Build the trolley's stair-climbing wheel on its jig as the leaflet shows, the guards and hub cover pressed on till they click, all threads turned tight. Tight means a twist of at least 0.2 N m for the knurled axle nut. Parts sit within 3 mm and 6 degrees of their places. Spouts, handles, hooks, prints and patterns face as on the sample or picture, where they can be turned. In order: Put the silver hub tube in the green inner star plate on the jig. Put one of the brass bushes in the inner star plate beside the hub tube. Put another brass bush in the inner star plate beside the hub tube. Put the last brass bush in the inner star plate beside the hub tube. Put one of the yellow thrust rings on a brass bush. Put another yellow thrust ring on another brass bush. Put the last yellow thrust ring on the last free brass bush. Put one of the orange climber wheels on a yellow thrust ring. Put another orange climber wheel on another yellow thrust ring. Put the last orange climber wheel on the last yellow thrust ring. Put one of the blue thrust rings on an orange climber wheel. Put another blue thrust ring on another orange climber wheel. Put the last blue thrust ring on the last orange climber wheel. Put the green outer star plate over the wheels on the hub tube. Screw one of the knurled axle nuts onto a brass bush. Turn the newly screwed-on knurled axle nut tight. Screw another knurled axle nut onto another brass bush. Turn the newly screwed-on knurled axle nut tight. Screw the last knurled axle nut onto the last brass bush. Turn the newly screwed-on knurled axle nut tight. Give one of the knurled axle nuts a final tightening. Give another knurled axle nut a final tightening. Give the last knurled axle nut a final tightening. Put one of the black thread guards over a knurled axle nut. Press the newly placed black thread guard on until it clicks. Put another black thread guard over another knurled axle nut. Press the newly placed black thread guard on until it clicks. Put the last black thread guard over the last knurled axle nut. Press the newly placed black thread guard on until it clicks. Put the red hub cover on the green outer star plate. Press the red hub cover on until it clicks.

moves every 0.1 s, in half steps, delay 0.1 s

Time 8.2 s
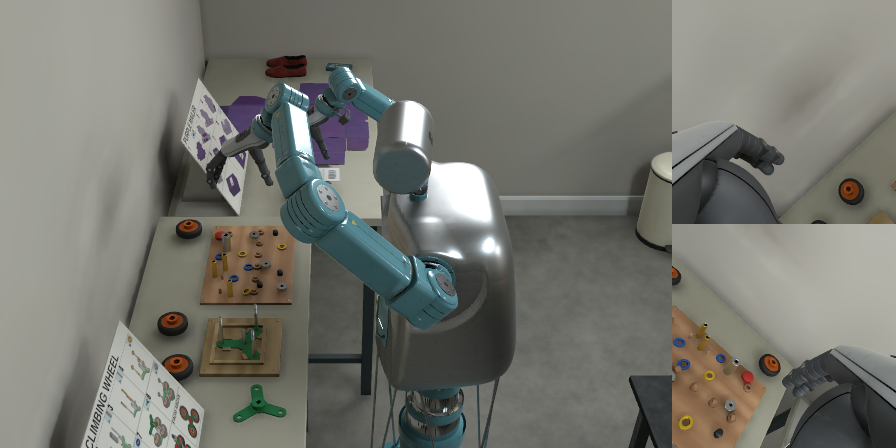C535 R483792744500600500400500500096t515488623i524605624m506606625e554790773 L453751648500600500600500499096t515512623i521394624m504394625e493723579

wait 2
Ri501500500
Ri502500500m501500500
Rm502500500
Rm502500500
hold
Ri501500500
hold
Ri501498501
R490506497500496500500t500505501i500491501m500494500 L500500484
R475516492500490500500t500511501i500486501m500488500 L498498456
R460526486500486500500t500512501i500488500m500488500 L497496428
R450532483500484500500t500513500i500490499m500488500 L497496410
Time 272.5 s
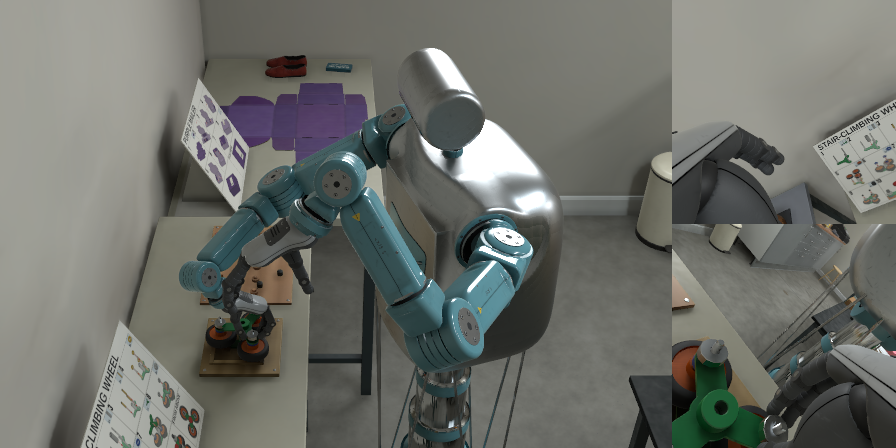C535 R456836622500600500597500524022t515528625i524565626m507566625e474768664 L479709502500600500596500529096t515512623i521394624m504394625e543716488

R500500500500564500500t501515496i499493498m499494498
R502502500500590500500t501517495i499492497m500493497
R502500500498604500500t501512497i499494498m500495498
R502500500498610500500t502513496i499493498m500495498e528520602
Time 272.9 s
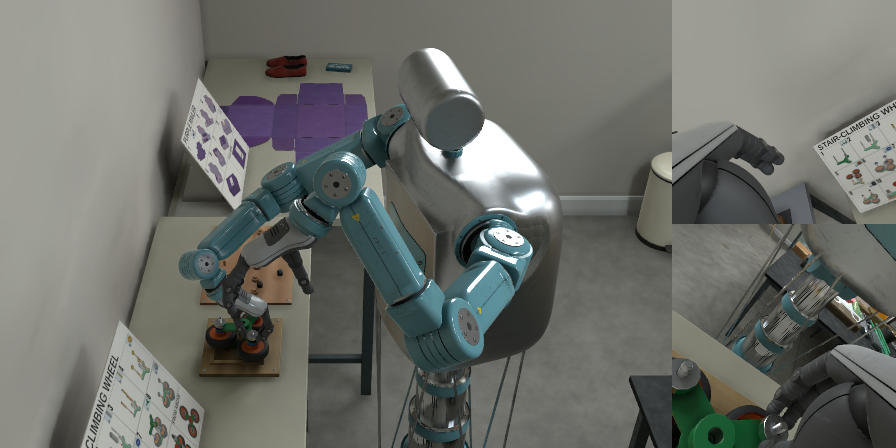C535 R456836622499600500594501465019t514530624i524563625m506564624e477772678 L479709502500600500596500529096t515512623i521394624m504394625e543716488

R502500500500612500500t503515496i498493498m500494498
R500500498500612500500
R500500498498612500500t503517495i498492498m500493498
R500500500498610500500t503519494i499491497m499492497
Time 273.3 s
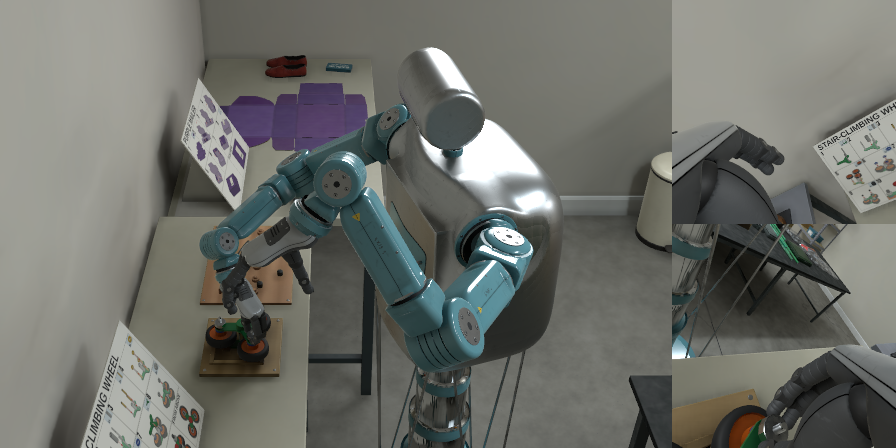C535 R456836622499600501538501407019t515530624i524563625m506564624e485775698 L479709502500600500596500529096t515512623i521394624m504394625e543716488

R502500498498606500500e558524559
R502502498498602500500
R502500498498600500500e558542519
R500500496498602500500
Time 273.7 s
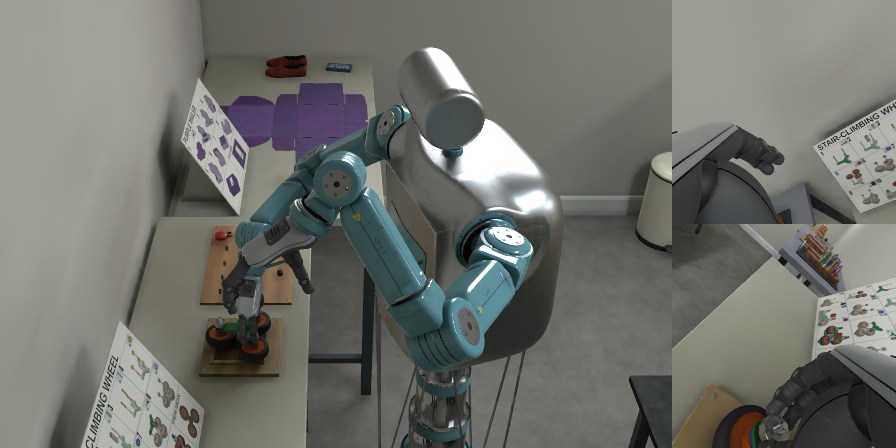C535 R456836622499600501464501407018t514530624i524563625m506563625e497781708 L479709502500600500596500529096t515512623i521394624m504394625e543716488

R500500496498608500500
R500500498498612500500
R498500498500614500500
R498500498500614500500
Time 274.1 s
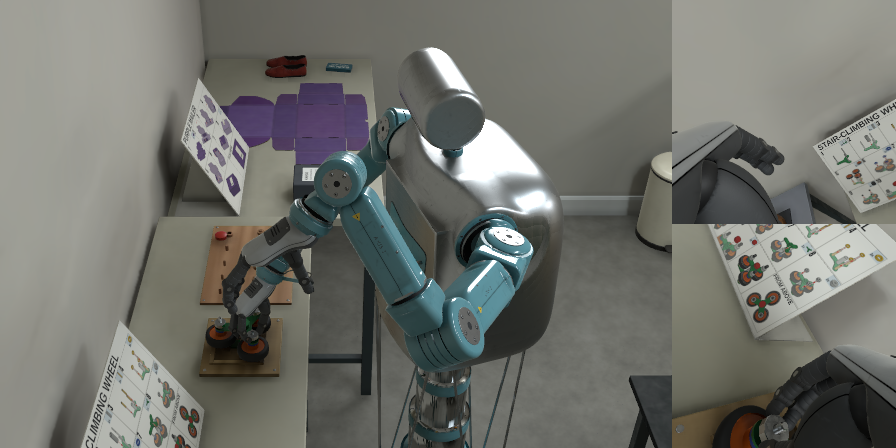C535 R457837622500600500408500460018t514530624i524563625m506563624e510796698 L479709502500600500596500529096t515512623i521394624m504394625e543716488

R498500498500614500500
R498500498502614500500
R498500498502614500500e514520370
R498500498502614500500
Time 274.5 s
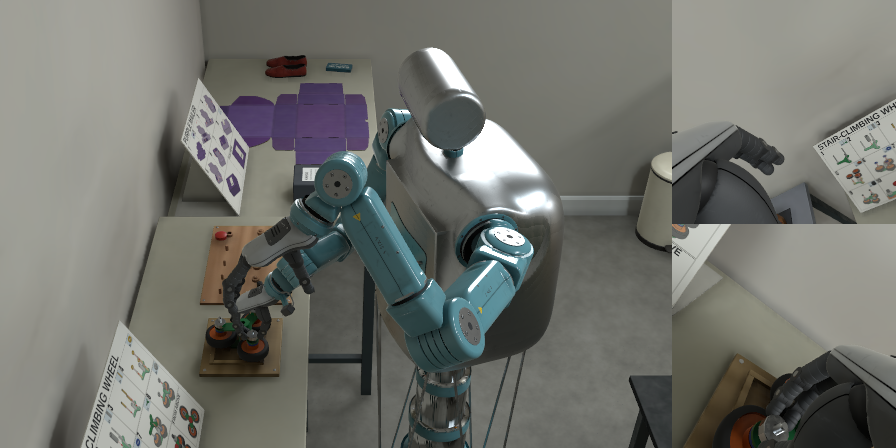C535 R456837621500600499409500541018t514530624i524563625m506563624e517804673 L479709502500600500596500529096t515512623i521394624m504394625e543716488

R498498498502614500500
R500498498502584500500
R500500498502540500500
R500500500502510498500
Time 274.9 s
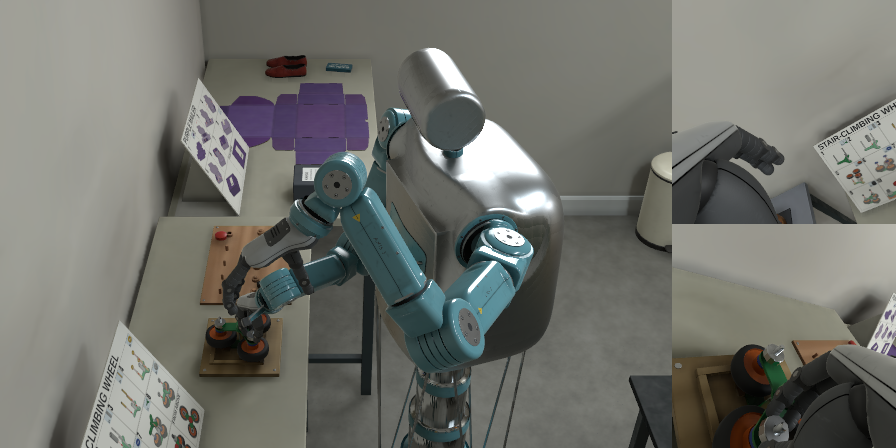C535 R456837621499600499446500584018t514530624i524562625m505563624e518803656 L479709502500600500596500529096t515512623i521394624m504394625e543716488

hold
Ri498492498m500494498
Rt502509498i499496499m500497499
Rt499500500i501500500m500500499
R500500500502478500500t500499500i500501500m500501500
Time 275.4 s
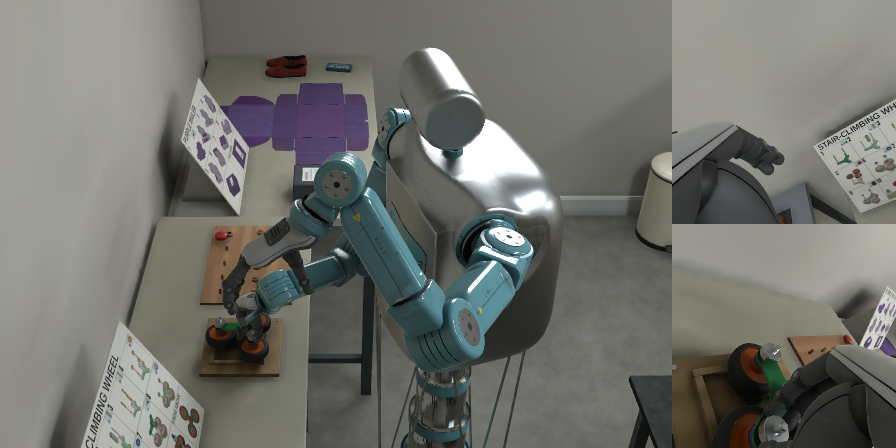C535 R456837622499600500447500585020t514528624i524563625m505563625e517803654 L479709502500600500596500529096t515512623i521394624m504394625e543716488

R500500498502446498500t500499500i500502500m500502500
R502500500500418498500t500499500i500503500m500503501e498510587
R502502500500400498500t500499500m500503500
R502502500502390498500m500501500
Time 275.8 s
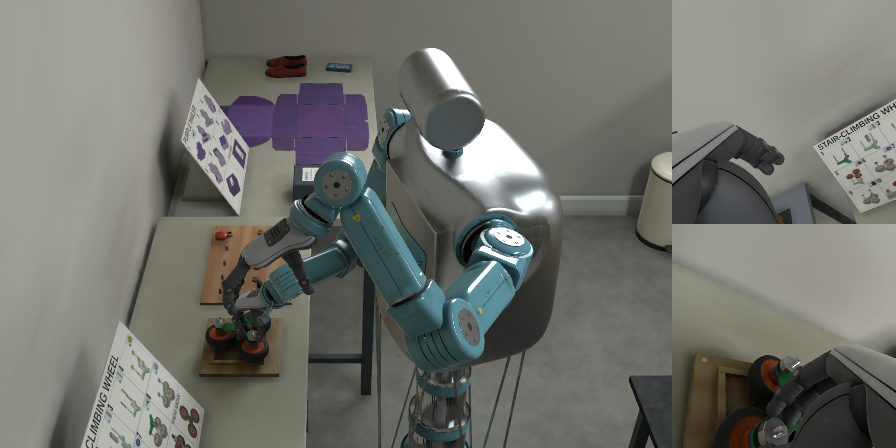C535 R456836622499600500412499547025t514526625i525565625m505566625e517804671 L479709502500600500596500529096t515512623i521394624m504394625e543716488

R502502498502386498500t500499499
R502500498500386500500
R502500500500386498500
R502502500500386498500
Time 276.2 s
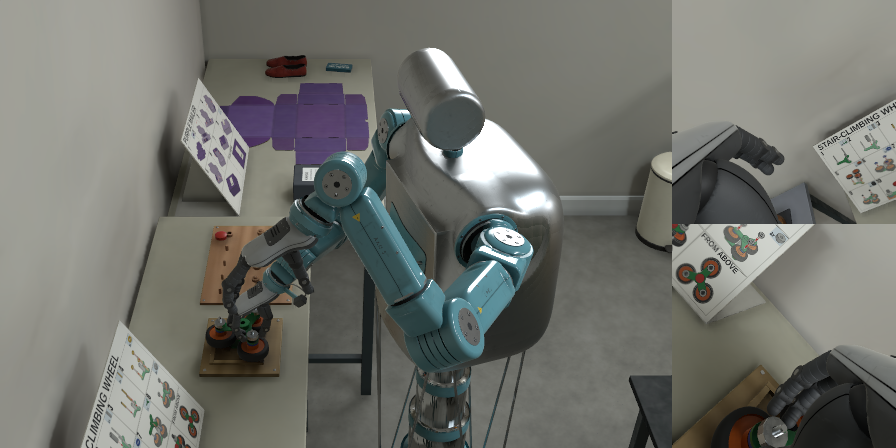C535 R456837621499600501403499476026t514525624i525566625m505566625e515801689 L479709502500600500596500529096t515512623i521394624m504394625e543716488

R502502500500388498500i499501500m500501500
R502502500500390498500i499502500m501502500
R500500500500394498500t501500500
R498498500500396498500t501500501m501501501e426432507
